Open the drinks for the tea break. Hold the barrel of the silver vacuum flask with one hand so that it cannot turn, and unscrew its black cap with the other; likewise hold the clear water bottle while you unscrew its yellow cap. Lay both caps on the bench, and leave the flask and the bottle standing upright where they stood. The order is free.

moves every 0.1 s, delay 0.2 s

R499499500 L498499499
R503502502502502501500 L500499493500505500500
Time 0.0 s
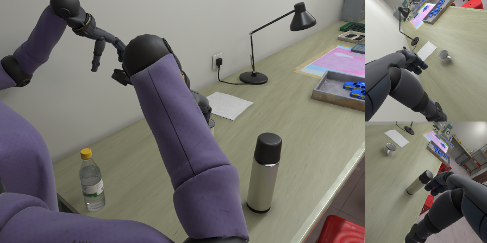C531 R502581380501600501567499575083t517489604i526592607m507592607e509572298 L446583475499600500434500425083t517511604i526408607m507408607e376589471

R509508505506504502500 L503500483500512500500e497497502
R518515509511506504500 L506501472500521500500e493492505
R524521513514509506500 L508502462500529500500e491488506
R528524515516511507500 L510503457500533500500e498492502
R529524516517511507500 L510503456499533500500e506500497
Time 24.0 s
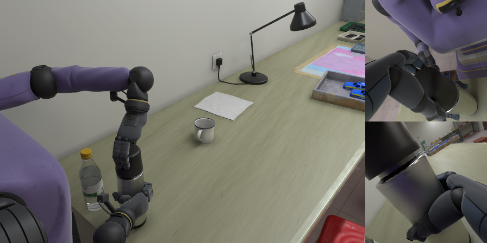C531 R463661425460531586591500542067t517496606i526579607m507579607e444671306 L465628423501600500518500598073t517507605i526418607m507418607e402591459

L499499500500467500500t502469499i500524497m500514499
L499499500500459500500i500525496
L499499499500455500500e471479520
L499499499500458500500t503470498m500514499
L498499499500462500500e482469506
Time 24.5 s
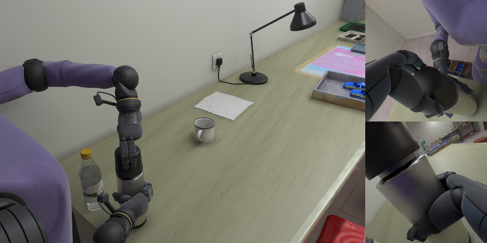C531 R463661425460531586591499542067t517496606i526579607m507579607e445672306 L465628423500600500468500595065t516500606i526419607m507419607e391589469

L499499500500465500500
L499499500499467500500
L499499499499468501500
L499500499500469501500e501465484
L499500499500470501500e503475486
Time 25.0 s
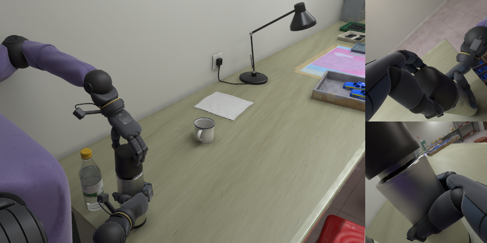C531 R463661425460531586591499542067t517496606i526579607m507579607e445671306 L464628423501600500414501552065t516500606i526420606m507420606e381572472

L499500499500468501500t504469499i500524497e506494493
L499500500500466501500e509509499
L499500499500465500500e515518499
L499500499500459501500
L499500499500452501500
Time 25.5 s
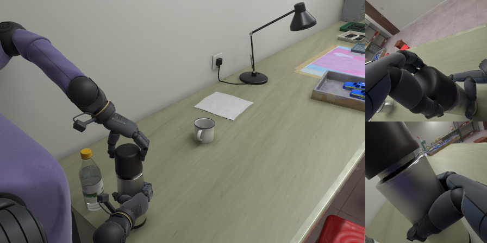C531 R463661425460531586591499542067t517496606i526579607m507579607e445672306 L464628423500600500400500495065t516500606i526420606m507420606e383564466

L499500499500448501500
L499500499500447500500e532506471
L499500499500446500500e535526477
L499500499500446501500e532532477
L498500499500453501500
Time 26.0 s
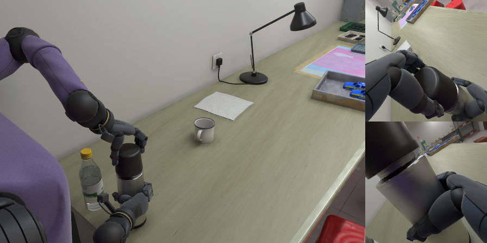C531 R463661425460531586591499542067t517496606i526579607m507579607e445671306 L465627423500600500439501420065t516501606i526420606m507420606e397565455

L498499498500463501500
L498498499499478501500t505469499
L498496499499491500500
L498496499500498500500
hold
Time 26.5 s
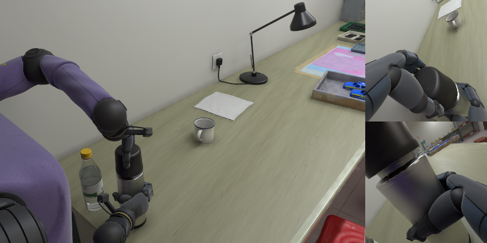C531 R463661425460531586591499542067t517496606i526579607m507579607e445671306 L465627423500600500508500400065t516501606i526420606m507420606e408575445

hold
L499487500500503500500
L499475500500505500500t502469499
L498466500500507500500e492479500
L498461500500508500500e489470497
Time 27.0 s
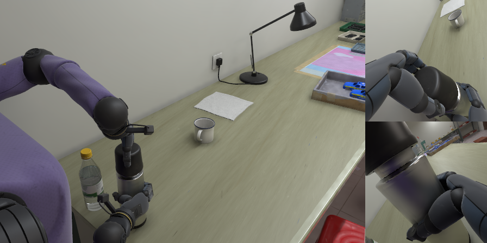C531 R463661425460531586591499542067t517496606i526579607m507579607e444671306 L464626423499600500511500401065t518501606i526420606m507420606e408574445

Rt500533501i500469494 L499455506500509500500e485471501
R499498499 L500455515500510500500e483479508
R499491500 L501472533500508500500
R503484501 L502491549500505499500
R515482503500502500500 L502500556500503500500
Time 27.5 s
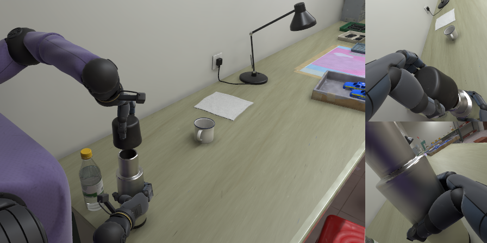C531 R463661425460531586591499542067t517496606i526579607m507579607e444672306 L465604426499600500494500400065t518501606i526420606m507420606e402560445

R528486505500504500500 L501501556500502500500
R540492506500506500500 L502501556500503499500t501469499
R548494508501507499500 L502502556500503499500e487507518
R551496508501507499500 L502508555500503500500e487509516
R551496508500507500500 L502515551500503500500
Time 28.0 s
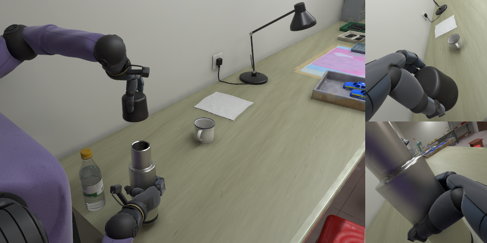C531 R475657427465532588593501537067t516496606i526579608m507579608e451672311 L467603455499600500487500401065t518501606i526420606m507420606e392563459

R551496508500507500500 L501528544500503499500
R551496508500508499500e525493518 L500538537501502499500
R551497508499508499500 L500546529501502500500
R551497508500507500500t503534501 L500549523500502499500
R551497508500507500500 L500551520500502499500e501528507
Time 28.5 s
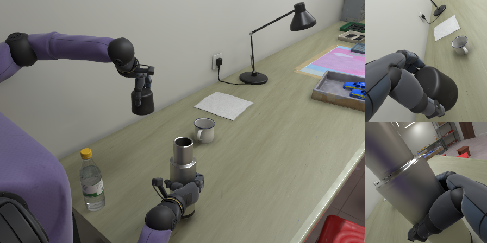C531 R504656433477531592597500524067t516496606i526579608m507579608e464669319 L468615482499600500482500402065t517501606i526420606m507420606e387572467

R550497507500508499500 L500552519500502500500e502529504
R550496507500508499500 L500551518500502500500e504530502
R551496508499507500500 L499552519500502499500e504532501
R551496508499507500500 L500551519501502499500e506531497
R549496507500508499500 L499550518501502500500
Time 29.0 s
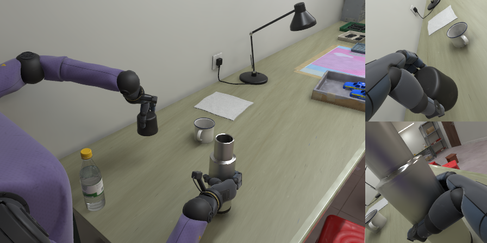C531 R532657438489531595599500511067t516496606i526579608m507579608e476663330 L469644493499600500478499402065t517501606i526420606m507420606e388587471

R543497507500507499500 L499545513500502500500
R536497506500506500500 L499539508500501499500
R525502504500504500500 L499530503
R514507501 L498522500
R505509500499501499500 L498515499
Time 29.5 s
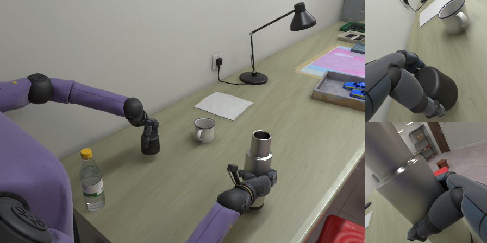C531 R558657443501531595600500499067t516496606i526579608m507579608e486653342 L469671502499600500475499403065t517501606i526420606m507420606e390603469

R501506499 L498508500
R498502500 L498503499
L498500499
R498500500
hold
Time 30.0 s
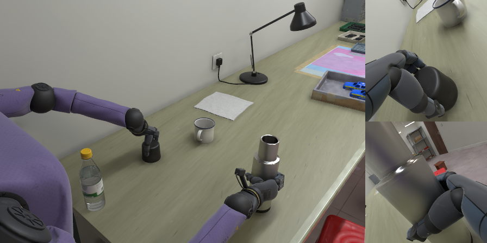C531 R563661443503531595600500497067t517496606i526579608m507579608e488651345 L469679502500600500475500403065t517501606i526420606m507420606e392609467

R499497499
hold
R498497500
hold
R498498500t502529502i500474496m500486499 Lt501474500i500520498m500511500
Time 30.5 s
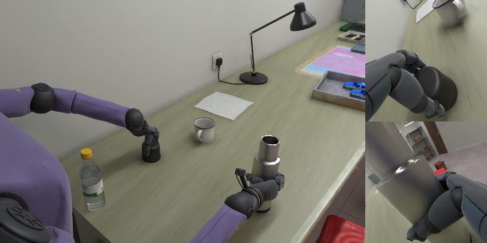C531 R563661443503531595600500497067t517496606i526579608m507579608e488651345 L469679502500600500475500403065t517501606i526420606m507420606e392609467

R498499500t501512502i500489500m500494500 Lt500489501i500508500m500505500
R498501501t500499500i500501500m500501500 Lt500501500i500499500m500499500
R498501501500500501500t500498500i500503500m500503500 Lt500503500i500497500m500497500
R498501500500499501500t500497499i500504500m500504500 Lt500504500i500496500m500496500
Rt499497499i500510500m500510500 Lt500507499i500489500m500489500
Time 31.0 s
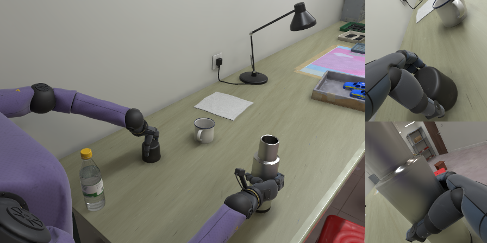C531 R563661443503531595600499497071t518494605i526580608m507580608e488651345 L469679502500600501475500403068t516502606i526419606m507419606e392609467

Rt499497499i500511499m500511499 Lt501507498m500491500
Ri500507499m500507499 L499489500i500494500
Rt499499500i500502499m500502499 L499476499t500502500
Rt499501500 L500463494500503500500
R499498499500501500500 L501456488500506500500
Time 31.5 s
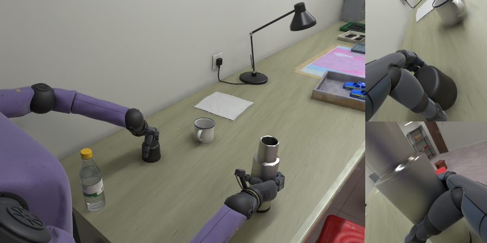C531 R562662443502531595600500498083t517487604i526592607m507592607e488651345 L469678502499600500475500403083t517511604i526408607m507408607e392608467

R498494489t500503501 L506458476500511500500e494475506
R497490475t500503501 L510468464500517500500e497478503
R498485459 L511473456500521500500
R497481449 L510474455500523500500
R486481452500497499500 L509473455500524500500
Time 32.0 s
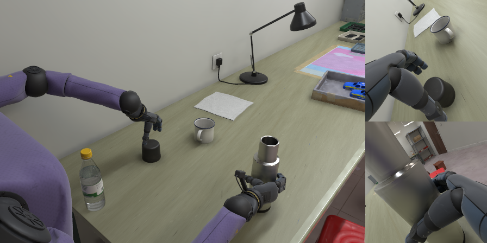C531 R562660440503531595600500497083t516488604i526592607m507592607e488653340 L472660495500600500463500407083t517511604i526408607m507408607e388596472

R472485464500493499500 L508472456500526500500
R457491482499489500500 L506472456500527500500e499485499
R446496499499486500500 L504472456500528500500e499485499
R440499507499485499500e496500479 L502472456500529500500e499488499
R439499508499485499500 L501472457499530500500e499491499
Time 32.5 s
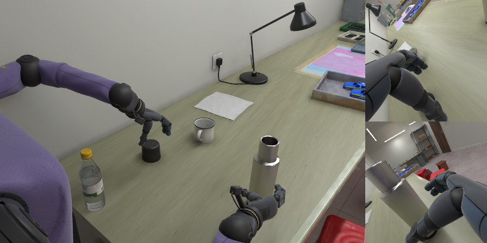C531 R554653417497531595600500503083t517489604i526592607m507592607e486656314 L477646471500600501425501434083t517511604i526408607m507408607e386587472

R440498507499485500500 L500473459499531500500e501492498
R440500507499484500500 L498476462500531500500
R440500507499484500500 L496479466500531500500
R440499507499485499500 L493482468500531500500
R440499507499485499500 L491486472500531500500
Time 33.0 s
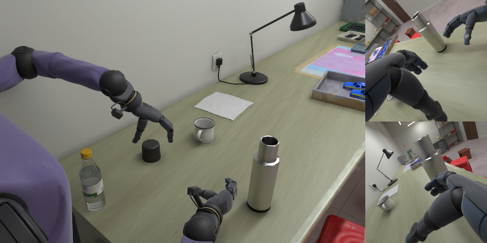C531 R518653421469534589594499533083t517489604i526592607m507592607e483657305 L479630445500600501401500490083t517511604i526408607m507408607e386582472

R441499507499485500500 L489489476500531500500
R441500507499485500500 L487493479499531500500e502511500
R440499508499485500500 L485496482500531500500e503511499
R440499508499484500500 L483497485500531500500e504513499
R441499507499485500500 L483498486500531500500e507514497
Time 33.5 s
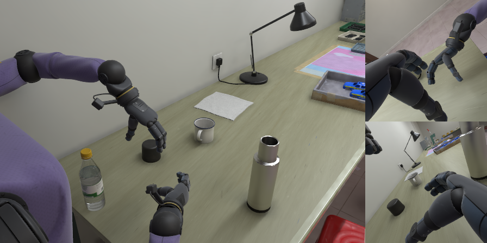C531 R486654424446536576582500558083t517489604i526592607m507592607e481658304 L474624431500600500412500547083t517511604i526408607m507408607e387585471

R448499506500487500500 L485499488500528500500e507512496
R456499505500489499500 L487498489500523499500e506508496
R467499504499491499500 L490499491500517500500
R477498503500494500500 L493499495500512500500
R488499501500497500500 L496499497500506500500
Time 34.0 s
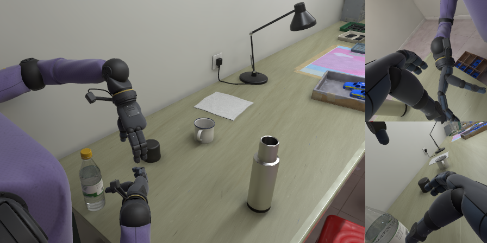C531 R456654428429537560564500576083t517489604i526592607m507592607e478661311 L467623424501600500448500585083t517511604i526408607m507408607e389591470

R495499500
L498499499
hold
hold
hold
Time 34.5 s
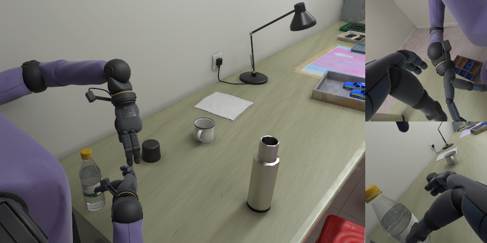C531 R450654428426538556560500580083t517489604i526592607m507592607e477662313 L465623422500600500457500590083t517511604i526408607m507408607e391592469

hold
R500500499
hold
R500499499
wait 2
R492501502
R483503505
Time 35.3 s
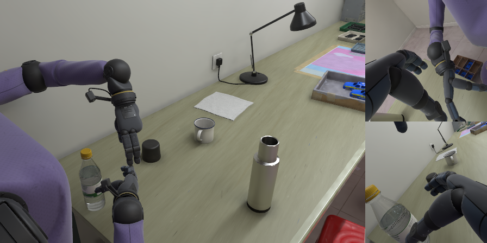C531 R450654428426538556560500580083t517489604i526592607m507592607e478662313 L465623422500600500457500590083t517511604i526408607m507408607e390592469

R475505509
R471508512
R471510514
R474511516
R478510515
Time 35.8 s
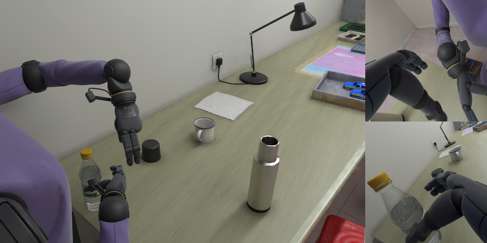C531 R441657432426538556560500580083t517489604i526592607m507592607e469667318 L465623422500600500457500590083t517511604i526408607m507408607e390592469

R481508512
R486505509
R491503506
R495501503
Re503499503
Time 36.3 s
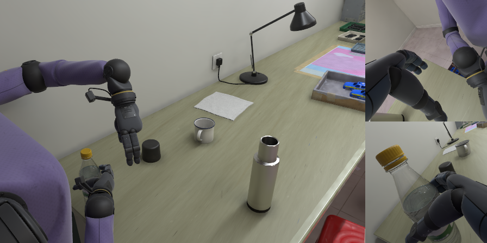C531 R429662440426538556560500580083t517489604i526592607m507592607e459671325 L465623422500600500457500590083t517511604i526408607m507408607e391592469

hold
Rt500499500
hold
Rt500503501i500495500m500495500 Lt500485502i500512500m500512500
Rt500502501
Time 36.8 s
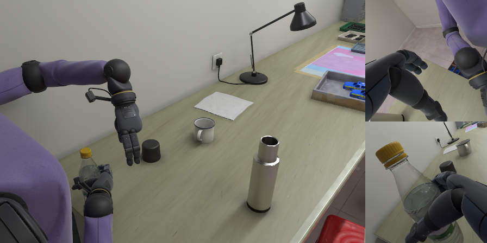C531 R429663441426538556560500580083t517489604i526592607m507592607e459671326 L465623422500600500457500590083t517511604i526408607m507408607e391592469

Rt501500500i500495500m500495500 Lt500487501i500511500m500511500
Rt500498500i500495500m500495500 Lt500498501i500501500m500499500
Ri500495500m500495500 Lt500494499i500508500m500508500
Ri500495500m500495500 Lt500500498i500504500m500504500
Ri500495500m500495500
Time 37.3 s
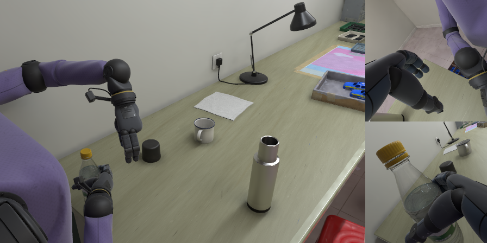C531 R429663441426538556560500580080t517490604i526585606m507585606e459671326 L465623422500600500457500590062t517497607i526419607m507419607e390592469

Ri500495500m500495500
Ri500495500m500495500
Ri500495500m500495500
Ri500495500m500495500
Ri500495500m500495500
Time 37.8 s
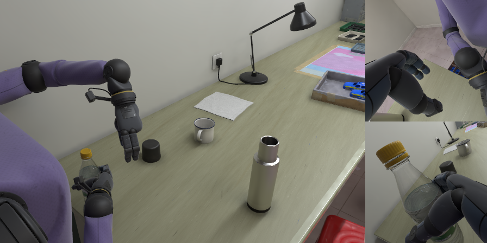C531 R429663441426538556560500580073t517489604i526577606m507577606e459671326 L465623422500600500457500590056t517496606i526424607m507424607e390592469

Ri500495500m500495500
Ri500495500m500495500
R499499499i500495500m500501500
Ri500495500m500502500
Ri500495500
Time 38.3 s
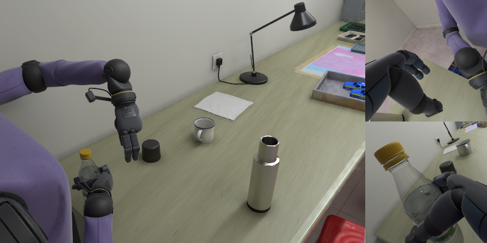C531 R429663441426538556560500580066t517489604i526571607m507571607e459671326 L465623422500600500457500590056t517496606i526424607m507424607e390592469

hold
hold
hold
hold
Rt500505502i500499500m500499500
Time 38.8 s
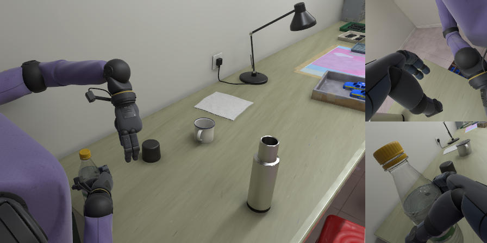C531 R429663441426538556560500580066t517489604i526571607m507571607e459671326 L465623422500600500457500590056t517496606i526424607m507424607e390592469

Rt500522504i500489498m500494499
Rt501538502i500479494m500488498
Rt502546497i500471490m500482496
Ri500470489m500481495
Rt501535495i500469489m500480495
hold
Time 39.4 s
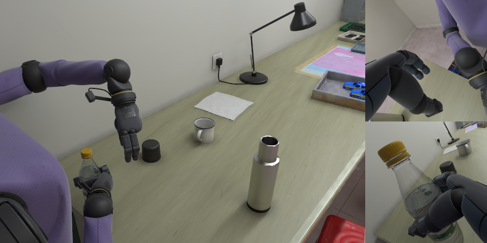C531 R429663441426538556560499580051t518504607i526571607m507571607e459671326 L465623422500600500457500590056t517496606i526424607m507424607e390592469

Rt500532495m500481495
hold
hold
R500492499
R502485498
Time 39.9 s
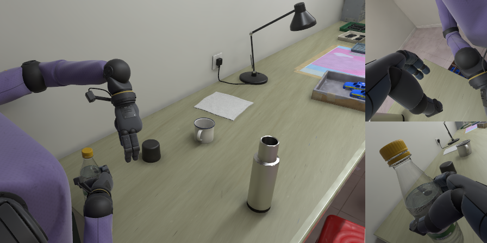C531 R429663441426538556560499580048t518507607i526570607m507570607e459671326 L465623422500600500457500590056t517496606i526424607m507424607e390592469

R512483493500502501500t499532496i500470489m500480495
R524488487500503500500
R535493482500504500500
R541496479500505500500
R543497478500505500500t498532495m500481495
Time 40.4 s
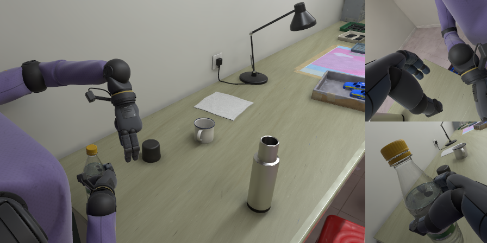C531 R434658438427538557562500579048t518507607i526570607m507570607e462670323 L465623422500600500457500590056t517496606i526424607m507424607e390592469

R542497478500505500500
R537498481500505499500e523485476
R530500484500504499500
R520504489
R511509494500501500500
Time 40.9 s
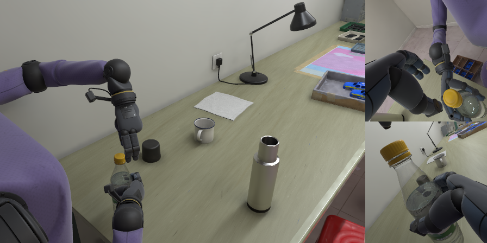C531 R457658427433538564569500572048t518507606i526570607m507570607e474663309 L465623422500600500457500590056t517496606i526424607m507424607e390592469

R505511497500501500500
R501509499
R499504499
hold
hold
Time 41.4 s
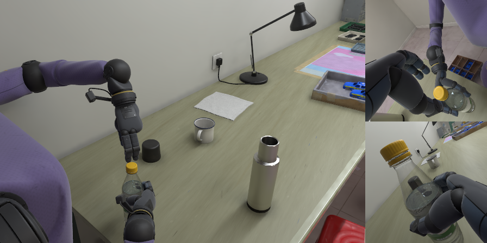C531 R464663424434537566571500571048t518507606i526570607m507570607e477660303 L465623422500600500457500590056t517496606i526424607m507424607e390592469

Rt498532495m500482495
L499500500500501500500t500495500i500505500m500505500
L500505499500502500500
L500511499500504500500t500499500i500501500m500500499
L501517499500506500500t500491500i500506499m500503499
